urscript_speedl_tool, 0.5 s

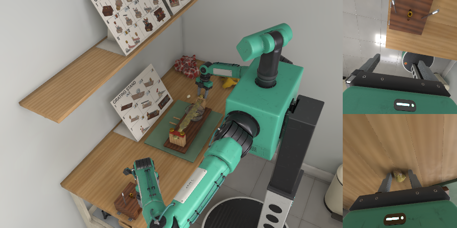R 128 1467 1689, -13 98 -14, 73 0 -69, 48. L -170 1282 805, 1 100 0, 51 0 86, 110. Base. Camera 1483, -4 69 72, 100 6 0

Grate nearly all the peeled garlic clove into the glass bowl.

speedl(in_tool([-0.022, -0.008, -0.056, -0.10, 0.00, -0.48]), a=5) # right
rq_move(174) # right
speedl(in_tool([0.000, 0.000, 0.000, 0.00, 0.00, 0.00]), a=5) # left
rq_move(0) # left
set_base([0.000, 0.000, 0.000])
